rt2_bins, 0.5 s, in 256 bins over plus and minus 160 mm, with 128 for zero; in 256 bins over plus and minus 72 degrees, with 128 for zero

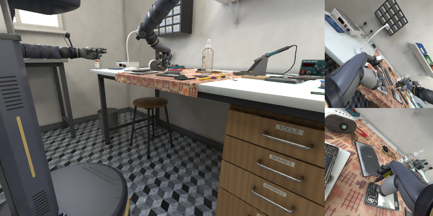R 580 -156 817, 14 -4 -99, 93 -33 15, 23, tips 15 28 124, 24 66 125, 6 66 125, -10 40 66, -21 39 60. L 471 230 904, 29 -96 0, -96 -29 0, 35, tips 15 -22 124, 24 -72 125, 6 -72 125, -10 -40 66, -22 -39 59. Base. Camera -283 -670 856, 82 49 -29, 52 -86 0

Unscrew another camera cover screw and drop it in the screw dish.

0 128 129 128 128 128 86 195 128 128 128 128 128 128 128 128 128 128 128 128 128 128 128 128 128 128 128 128 128 163 128 128 128 128 128 128 128 128 128 128 128 128 128 128 128 128 128 128
